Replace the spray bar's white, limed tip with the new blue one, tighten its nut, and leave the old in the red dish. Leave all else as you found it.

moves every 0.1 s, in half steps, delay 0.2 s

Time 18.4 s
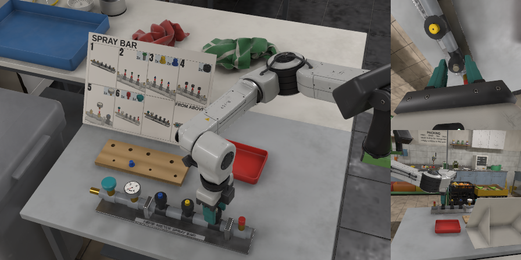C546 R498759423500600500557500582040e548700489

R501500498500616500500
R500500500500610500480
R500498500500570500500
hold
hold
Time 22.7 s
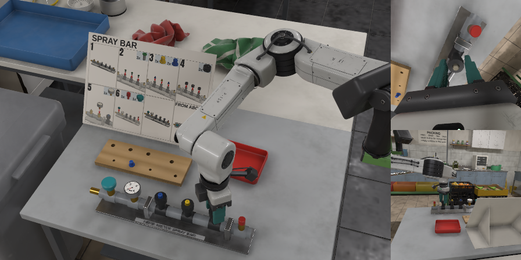C546 R498759423500600500530500405039e545683489

R500498500500548500500
R500498500500592500500
R502500501500614500500e505516504
R502500501500618500500
R500500500500618500500
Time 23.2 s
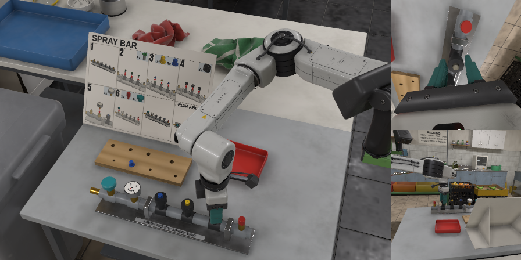C546 R498759423500600500507500400040e545684489

R500498500500618500500
R501500498500618500500
R501500498500616500500e504518501
R500500500500616500500
R500498500500618500500
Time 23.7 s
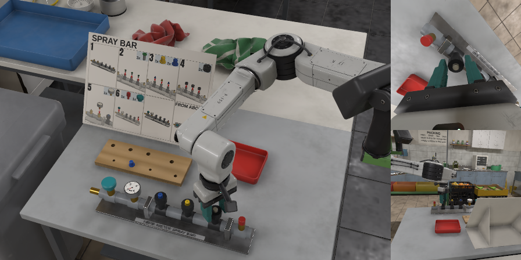C546 R498759423500600500409500458040e545687489

R500498500500618500500
R500500500500618500500
R500500500500618500500e504520499
R501500498500618500500
R500500500500616500500
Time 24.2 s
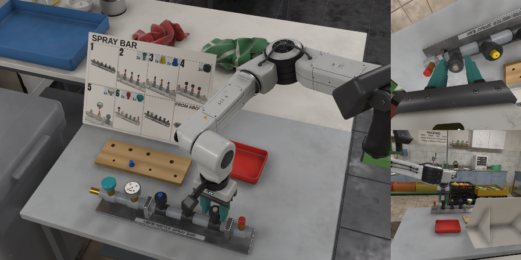C546 R498759423500600500421500561040e546691489

R502498501502616501500
R500498500500618500500e505524497
R500500500500618500500
R500500500500618500500
R500500500500618500500
